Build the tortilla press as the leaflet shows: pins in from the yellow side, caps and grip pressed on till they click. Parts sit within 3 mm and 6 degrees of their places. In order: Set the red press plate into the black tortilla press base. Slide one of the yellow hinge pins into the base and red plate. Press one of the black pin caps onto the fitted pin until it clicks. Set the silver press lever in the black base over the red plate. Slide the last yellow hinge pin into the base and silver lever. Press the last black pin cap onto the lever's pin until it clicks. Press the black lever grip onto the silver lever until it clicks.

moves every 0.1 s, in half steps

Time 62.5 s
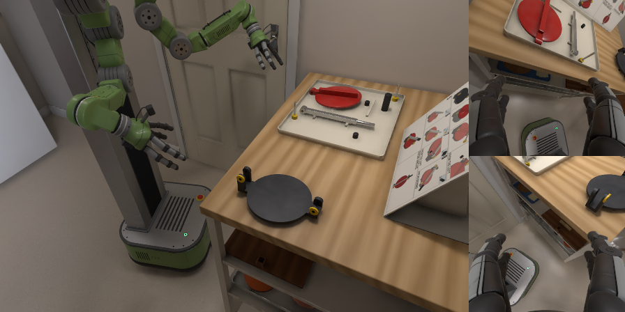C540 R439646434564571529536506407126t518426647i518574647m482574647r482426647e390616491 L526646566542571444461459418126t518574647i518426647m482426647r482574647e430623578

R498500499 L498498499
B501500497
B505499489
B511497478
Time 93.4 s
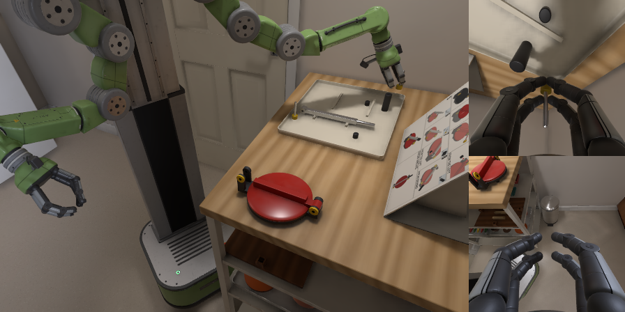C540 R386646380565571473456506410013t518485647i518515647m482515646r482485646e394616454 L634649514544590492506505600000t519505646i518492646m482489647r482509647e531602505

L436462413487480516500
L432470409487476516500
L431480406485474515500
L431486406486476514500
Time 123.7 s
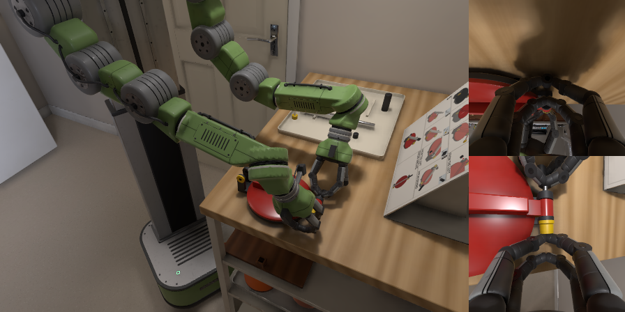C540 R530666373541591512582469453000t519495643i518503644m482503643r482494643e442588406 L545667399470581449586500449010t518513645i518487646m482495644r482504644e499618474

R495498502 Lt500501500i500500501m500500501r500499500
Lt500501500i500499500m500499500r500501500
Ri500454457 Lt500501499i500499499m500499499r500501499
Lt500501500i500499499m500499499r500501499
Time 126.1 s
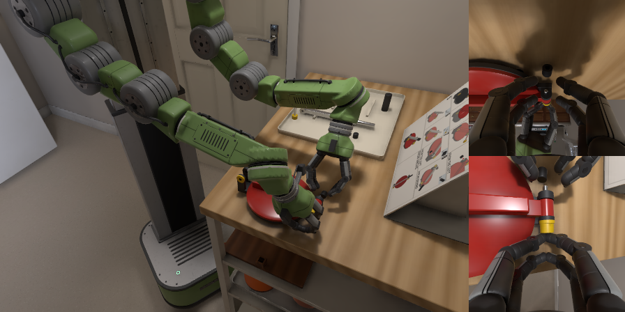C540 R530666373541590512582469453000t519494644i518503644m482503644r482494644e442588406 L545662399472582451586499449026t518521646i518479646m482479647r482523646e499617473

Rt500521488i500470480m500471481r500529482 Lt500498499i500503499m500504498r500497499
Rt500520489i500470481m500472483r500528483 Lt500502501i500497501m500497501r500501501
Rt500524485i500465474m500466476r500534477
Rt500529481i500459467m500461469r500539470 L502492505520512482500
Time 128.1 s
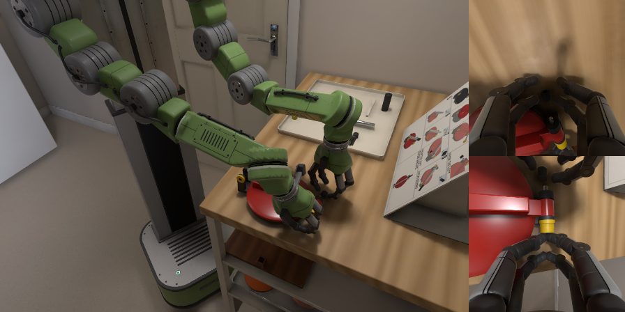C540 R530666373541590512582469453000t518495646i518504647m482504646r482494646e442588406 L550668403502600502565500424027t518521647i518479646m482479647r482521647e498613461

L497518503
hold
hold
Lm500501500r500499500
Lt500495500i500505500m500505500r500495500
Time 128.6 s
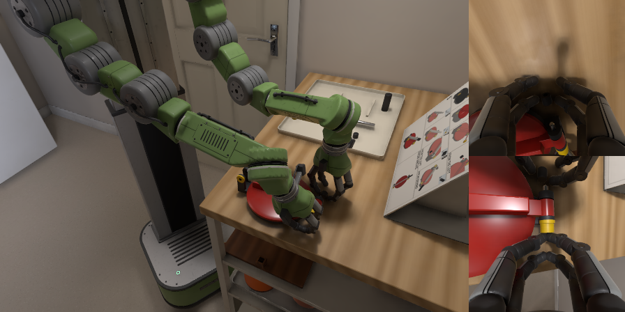C540 R530666373541590512582469453000t518495646i518504647m482504646r482494646e442588406 L550670404502600501565500424026t518521647i518479646m482480647r482521647e498614461

Lm500505500
Lt500495500i500505500m500505500r500495500
Lt500495500i500505500m500505500r500495500
Lt500495500i500505500m500505500r500495500
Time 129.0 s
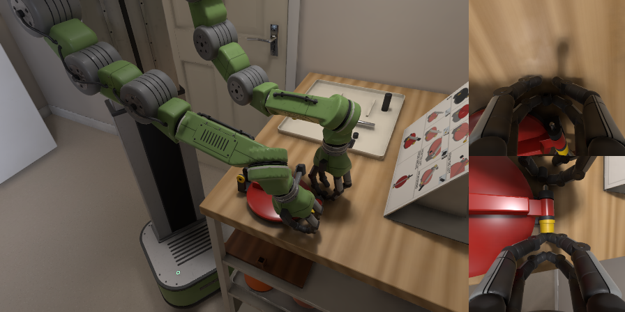C540 R530666373541590512582469453000t518495646i518504647m482504646r482494646e442588406 L550670404502600501565500424013t518514647i518485647m482485647r482516647e498614461

Lt500495500i500505500m500500499r500500499
Lt500495500i500505500m500500499r500500499
Lt500495500i500505500
Lt500495500i500505500
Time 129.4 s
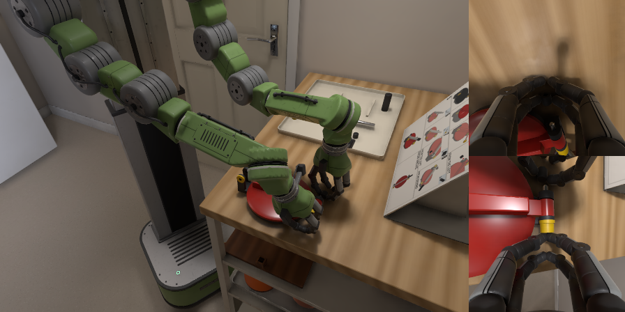C540 R530666373541590512582469453000t518495646i518504647m482504646r482494646e442588406 L550670404502600501565500424001t518508647i518491647m482484647r482517647e498614461

Lt500496500i500505500
Lt500499499i500502499m500503499r500497499
Lt500497498i500506497m500507498r500493498
Lt500498498i500504497m500506498r500494498
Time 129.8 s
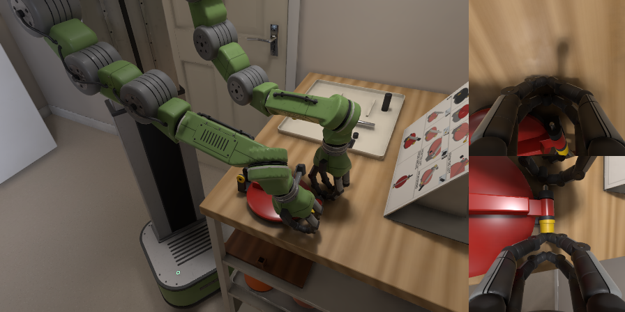C540 R530666373541590512582469453000t518495646i518504647m482504646r482494646e442588406 L550670404502600501565500424000t518506646i518493646m482485646r482515646e498614461

hold
hold
L497494501i500503499
L499480502
L500464504500494500500
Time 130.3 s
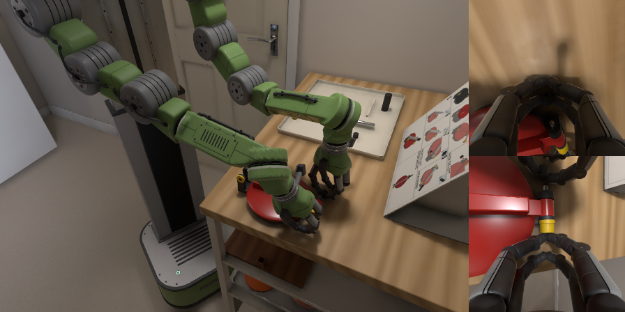C540 R530666373541590512582469453000t518495646i518504647m482504646r482494646e442588406 L550668404502600501565500424000t518506646i518493646m482485646r482515646e498614461

L499466508500470500500
L498478510500444500500
L498488510497426501500
L496496509497416501500
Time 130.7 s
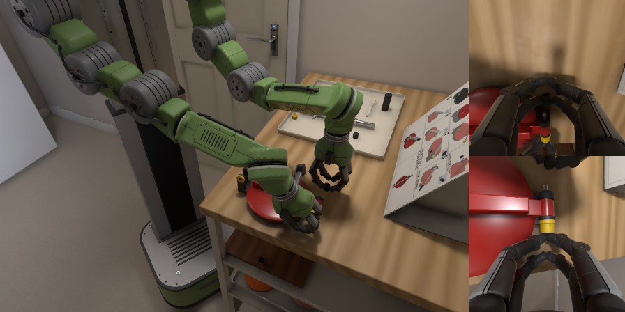C540 R530666373541590512582469453000t518495646i518504647m482504646r482494646e442588406 L550663405501600501588499453000t518506646i518493646m482485646r482515646e498612462

L496498509498414499500
L498500510500414500500
L498500510499414502500
L496500509497414501500
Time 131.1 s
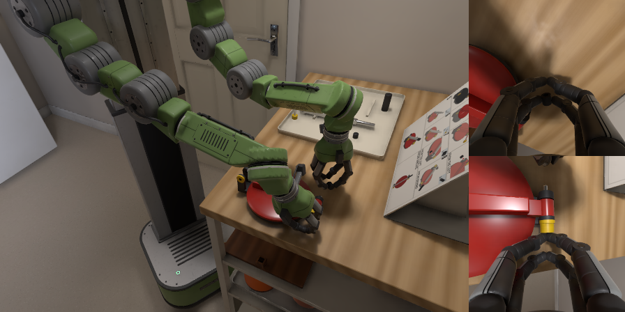C540 R530666373541590512582469453000t518495646i518504647m482504646r482494646e442588406 L550663407500600501599499517000t518506646i518493646m482485646r482515646e497610463

L497498507498414499500
L496500509500414500500e502496501
L497500507499414502500e502498501
L496500509499414502500
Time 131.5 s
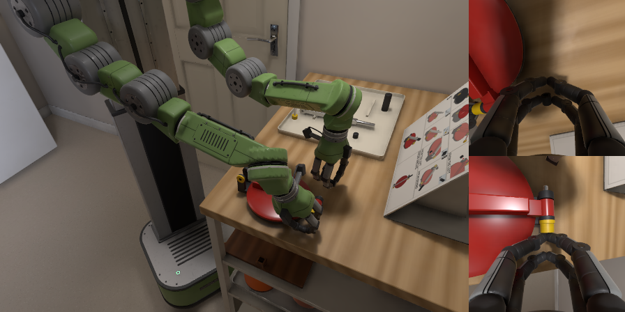C540 R530666373541590512582469453000t518495646i518504647m482504646r482494646e442588406 L550664409500600500567500574000t518506646i518493646m482485646r482515646e497609465

L498498510500414500500
L498498510500414500500
L498500510499414502500
L496500509499414502500
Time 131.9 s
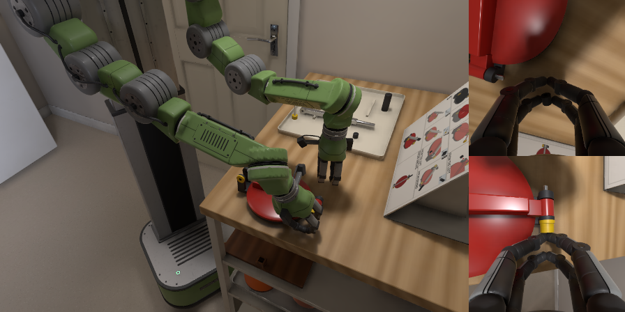C540 R530666373541590512582469453000t518495646i518504647m482504646r482494646e442588406 L550664411499600500508500600000t518506646i518493646m482485646r482515646e496607466

L497498507500418500500
L497502507500426500500
L497510507499442502500
L498518506499462502500
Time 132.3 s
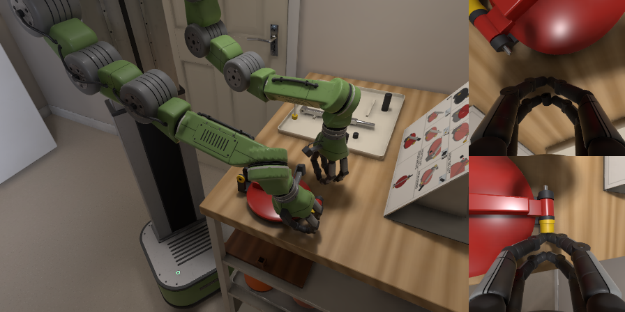C540 R530666373541590512582469453000t518495646i518504647m482504646r482494646e442588406 L550665412499600499455500589000t518506646i518493646m482485646r482515646e496606467

L497522503500480500500
L497520501
L497512501
hold
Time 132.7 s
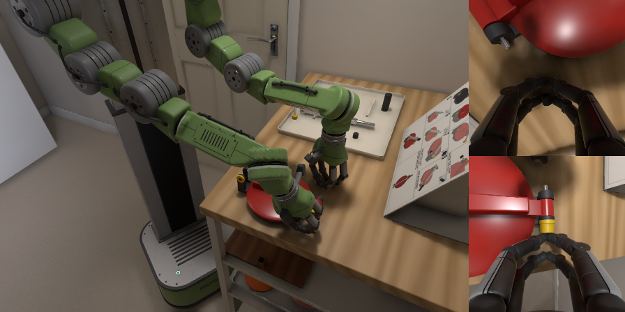C540 R530666373541590512582469453000t518495646i518504647m482504646r482494646e442588406 L550670412498600499447500585000t518506646i518493646m482485646r482515646e496607468

hold
hold
hold
Lr500496499
Lt500503500i500499499m500501499r500499499
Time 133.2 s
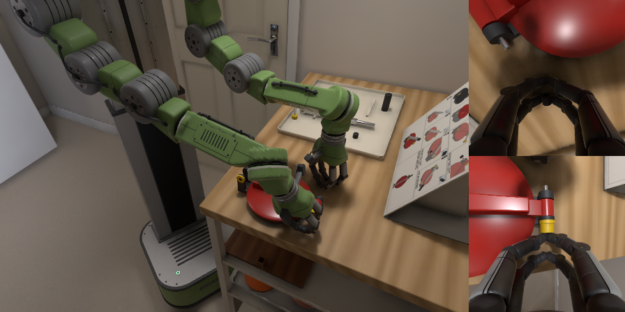C540 R530666373541590512582469453000t518495646i518504647m482504646r482494646e442588406 L550670413499600499447500585000t518506646i518493646m482485646r482516646e495607468

Lt500511501i500490501m500496500r500504500
Lt500516501i500484501m500492500r500507500
Lm500492500r500507500
Lt500507500i500491500
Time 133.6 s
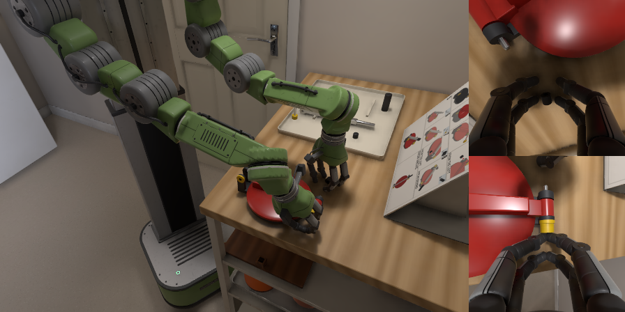C540 R530666373541590512582469453000t518495646i518504647m482504646r482494646e442588406 L550670413499600499447500585027t518522647i518479647m482478646r482522646e495607468

hold
hold
hold
hold
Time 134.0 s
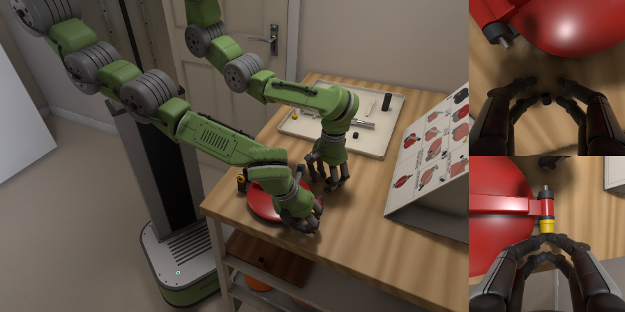C540 R530666373541590512582469453000t518495646i518504647m482504646r482494646e442588406 L550670413499600499447500585031t518523647i518476646m482476646r482524646e495607468

hold
hold
L506500507501492498500t500499500i500501500
L516500513503484499500t500497499i500503499m500503499r500497499
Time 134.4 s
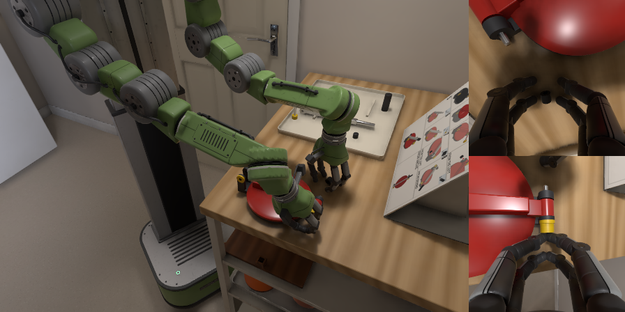C540 R530666373541590512582469453000t518495646i518504647m482504646r482494646e442588406 L551670413499600500444500583030t518523647i518477646m482476646r482523646e496607468

L520498519503480499500t500495498i500507498m500506498r500493498
L522498520502480496500t500501500i500500501m500501500r500499500
L521498517502482496500t500502501i500498501m500499501
L515498515501484498500
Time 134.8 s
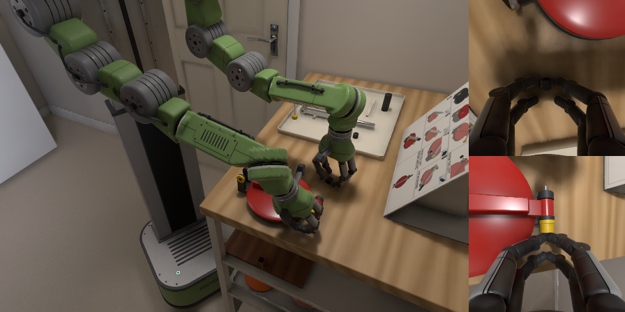C540 R530666373541590512582469453000t518495646i518504647m482504646r482494646e442588406 L556670417500600501432500574028t518522646i518478647m482478646r482521646e498606468

L507496509501490498500r500502501
hold
L497498501
Lt500497500i500503500m500502500r500498500
Lt500495500i500505500m500504500r500495500
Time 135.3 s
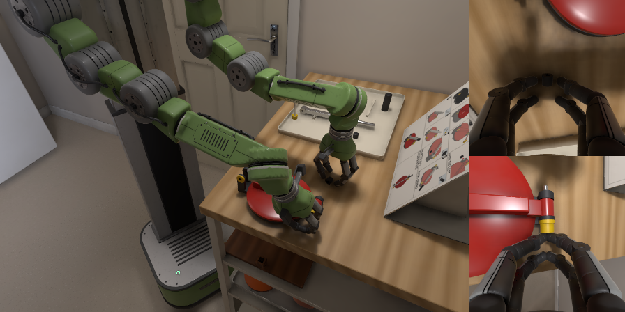C540 R530666373541590512582469453000t518495646i518504647m482504646r482494646e442588406 L557670418501600501430500572028t518522647i518478647m482478646r482522647e498606468

Lt500495500i500505500m500504500
Lt500495500i500505500m500504500r500495500
Lt500495500i500505500m500504500r500495500
Lt500495500i500505500m500504500r500495500
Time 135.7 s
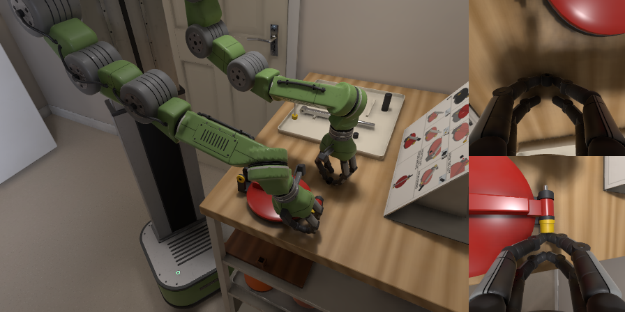C540 R530666373541590512582469453000t518495646i518504647m482504646r482494646e442588406 L557670418501600501430500572016t518515647i518483647m482483646r482516647e498606468

Lt501500500i500501500m500504500r500495500
Lt500501499m500504500r500495500
Li500500499m500504500r500495500
Lm500504500r500495500
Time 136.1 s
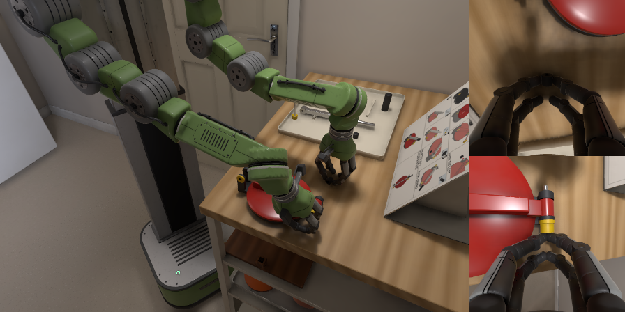C540 R530666373541590512582469453000t518495646i518504647m482504646r482494646e442588406 L557670418501600501430500572017t518516647i518484647m482488646r482511647e498606468

Lm500504500r500495500
Lm500504500r500495500
Lm500505500
Lm500505500
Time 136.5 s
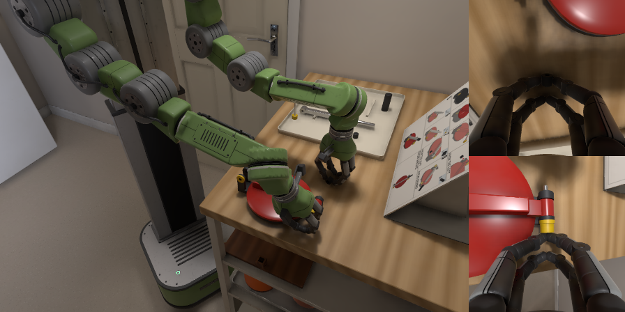C540 R530666373541590512582469453000t518495646i518504647m482504646r482494646e442588406 L557670418501600501430500572017t518516646i518483647m482492647r482506647e498606468

Lt500498500i500504499m500503499r500496498
Lt500495499i500508498m500506497r500492496
hold
Lt500495498m500507497r500492497
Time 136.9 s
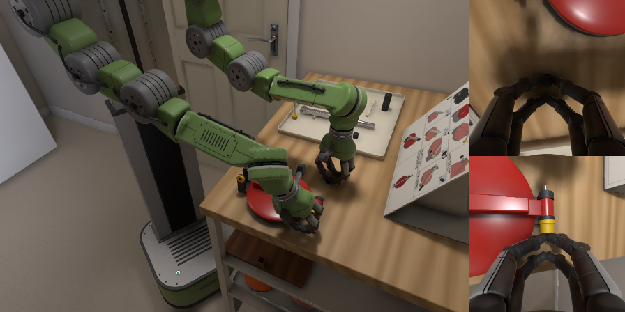C540 R530666373541590512582469453000t518495646i518504647m482504646r482494646e442588406 L557670418501600501430500572014t518515647i518485646m482493647r482505647e498606468

hold
hold
L497484501
L497470501e504496495
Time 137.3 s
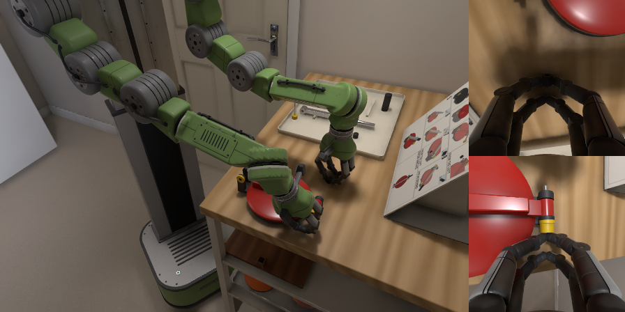C540 R530666373541590512582469453000t518495646i518504647m482504646r482494646e442588406 L557669418501600501430500572014t518515646i518485647m482493647r482505647e498606468

L497464501e504494495
L497464501e504492495
L497478501
hold
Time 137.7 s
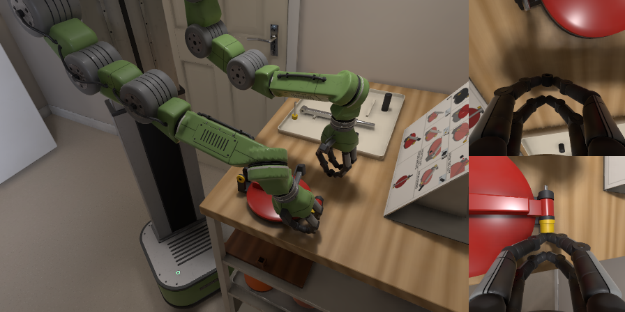C540 R530666373541590512582469453000t518495646i518504647m482504646r482494646e442588406 L557662418501600501430500572014t518515646i518485647m482493647r482505647e498605468

hold
L490500487505494509500
L482500471508486516500
L477502460513480521500
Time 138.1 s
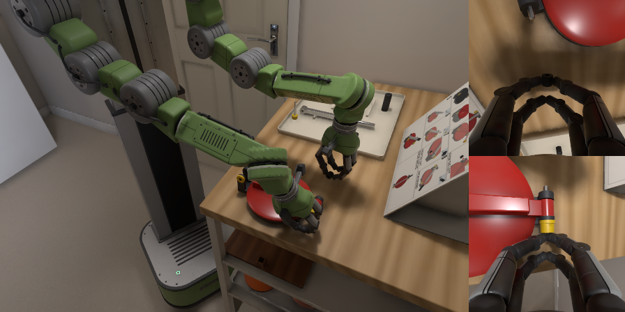C540 R530666373541590512582469453000t518495646i518504647m482504646r482494646e442588406 L556663415495600504427493568014t518515646i518485647m482493647r482505647e501602464

L473504456516476524500
L471502455517474527500
L472502458516476524500
Re503496497 L476500464513480521500e543462444
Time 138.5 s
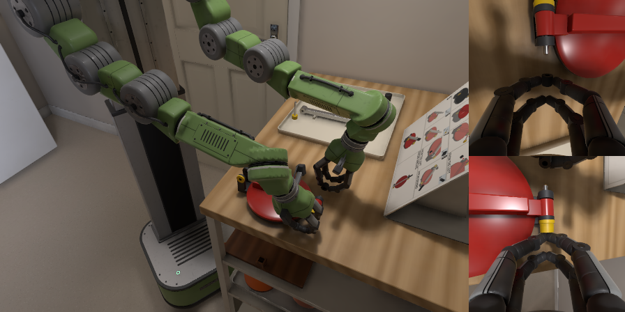C540 R530666373541590512582469453000t518495646i518504647m482504646r482494646e442588406 L550664405474596515419470551014t518515646i518485647m482493647r482505647e512591451

L481500473511484515500
L488498486505492509500
hold
hold
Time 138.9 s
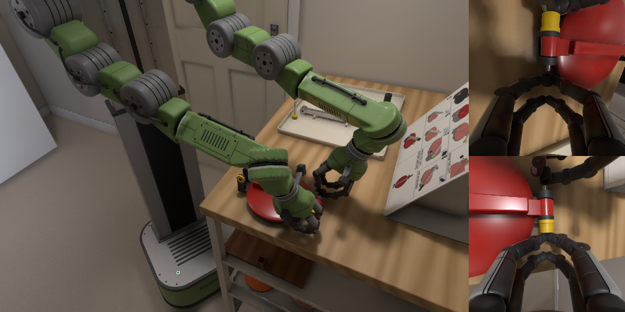C540 R530666373541590512582469453000t518495646i518504647m482504646r482494646e442588406 L547664401466592518419461543014t518515646i518485647m482493647r482505647e516587445

hold
hold
L494498498499500497500
L491498496
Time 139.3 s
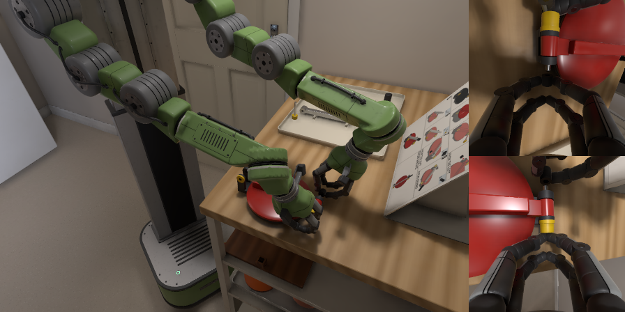C540 R530666373541590512582469453000t518495646i518504647m482504646r482494646e442588406 L547664401466593517418462544014t518515646i518485647m482493647r482505647e516587445

L490498494
L489498491
L489498489
L490498492
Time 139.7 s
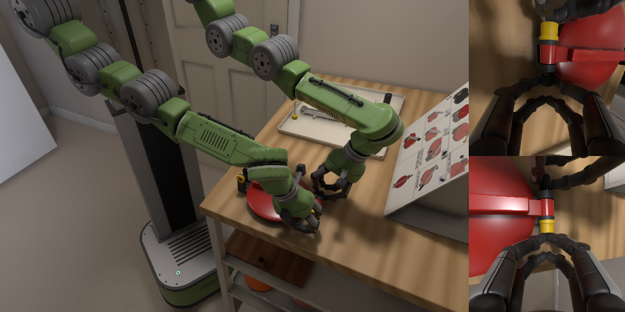C540 R530666373541590512582469453000t518495646i518504647m482504646r482494646e442588406 L545664399467593517418463544014t518515646i518485647m482493647r482505647e515587444

hold
L496496500
hold
hold
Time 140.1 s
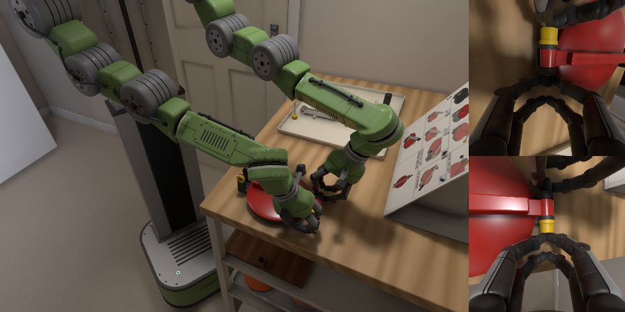C540 R530666373541590512582469453000t518495646i518504647m482504646r482494646e442588406 L545664398467593517418463544014t518515646i518485647m482493647r482505647e515587444

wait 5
Lt500498500i500503499m500503499r500496499
Lt500501500i500501500m500501500r500499500
Li500499500m500499500r500501500
Lt500501500i500498500m500498500r500502500
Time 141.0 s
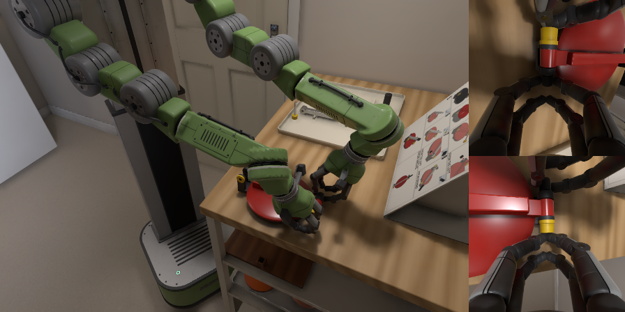C540 R530666373541590512582469453000t518495646i518504647m482504646r482494646e442588406 L545664398467593517418463544016t518516647i518484647m482492647r482506647e515587444

Lt500502500i500497500r500502500
Lt500503500i500497500m500497500r500503500
Lt500508500i500493500m500488500r500512500
Lt500505500i500495500m500488500r500515499
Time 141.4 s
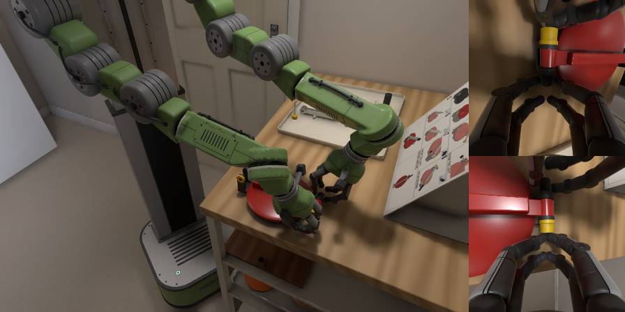C540 R530666373541590512582469453000t518495646i518504647m482504646r482494646e442588406 L545664398467593517418463544024t518520647i518480647m482487647r482510647e515587444

Lt500502500i500498500r500512499
Lt500499500
hold
hold
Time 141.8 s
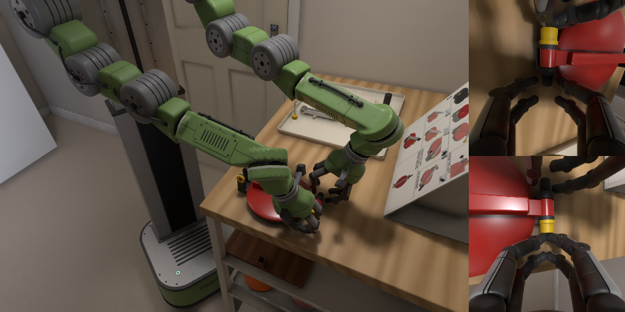C540 R530666373541590512582469453000t518495646i518504647m482504646r482494646e442588406 L545664398467593517418463544028t518522647i518478647m482478647r482522646e515587444

R497496501 L500498511t500499500i500501500m500501500r500499500e500508506
R498496499 L505498519
L506498522t500499500
R497496501 L506498518
